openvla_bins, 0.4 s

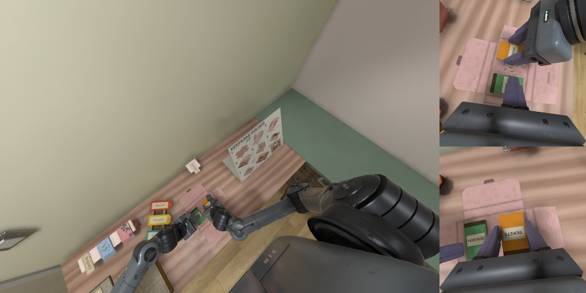R -60 324 829, -34 3 94, 75 -59 29, 52. L -121 372 766, 42 1 91, 68 66 -32, 0. Base. Camera 923, 0 -44 -90

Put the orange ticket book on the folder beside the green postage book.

127 132 136 129 128 127 173 128 128 128 128 128 128 1 128 128 128
